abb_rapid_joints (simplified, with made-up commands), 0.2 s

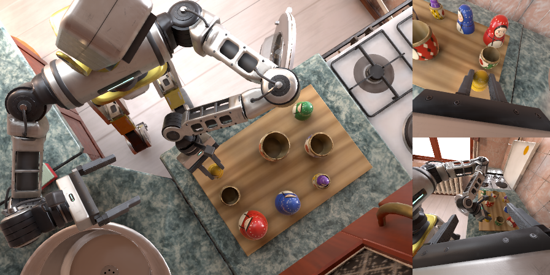R joints 60 36 -12 118 -65 86 -32, 342 -85 350, -1 93 -37, 93 14 33, 110. L joints 102 26 -112 133 -133 99 127, 415 116 90, 71 22 -67, 30 -95 0, 32. Torso joints 429. Base. Camera 433 79 1065, -12 6 -99, 47 88 0
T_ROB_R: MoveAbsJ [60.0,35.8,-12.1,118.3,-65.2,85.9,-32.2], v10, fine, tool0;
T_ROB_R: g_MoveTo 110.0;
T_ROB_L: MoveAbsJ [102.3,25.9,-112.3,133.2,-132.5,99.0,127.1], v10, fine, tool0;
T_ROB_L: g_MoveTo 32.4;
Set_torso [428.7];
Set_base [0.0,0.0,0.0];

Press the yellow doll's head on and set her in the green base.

T_ROB_R: MoveAbsJ [60.1,35.7,-12.2,118.3,-65.2,86.0,-32.1], v10, fine, tool0;
T_ROB_L: MoveAbsJ [107.5,33.7,-109.7,133.2,-128.9,95.4,118.5], v300, fine, tool0;
T_ROB_L: g_MoveTo 0.1;
